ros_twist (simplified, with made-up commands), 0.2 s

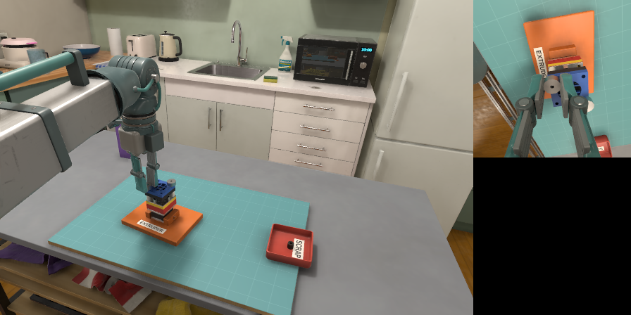R 707 47 920, 0 0 -100, 97 -25 0, 18. Camera 258 -292 1271, 85 26 -47, 31 -95 4

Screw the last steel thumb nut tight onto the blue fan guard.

twist: {linear: {x: 0.001, y: 0.000, z: 0.017}, angular: {x: 0.00, y: 0.00, z: 0.00}}
gripper: {position: 0.045}
